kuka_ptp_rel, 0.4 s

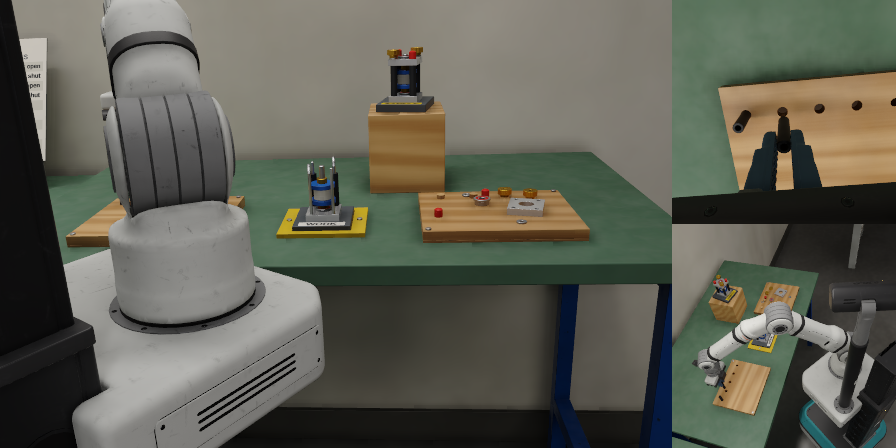R joints -59 40 87 0 53 25, 374 519 114, 1 0 -100, 56 -83 0, 12. Torso joints 523. Base. Camera -334 -543 383, 72 61 -33, 63 -78 -4

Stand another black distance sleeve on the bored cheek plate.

PTP_REL {A1 7.44, A2 -9.53, A3 10.45, A4 0.00, A5 -0.93, A6 -7.44}
GRIP(0.0)
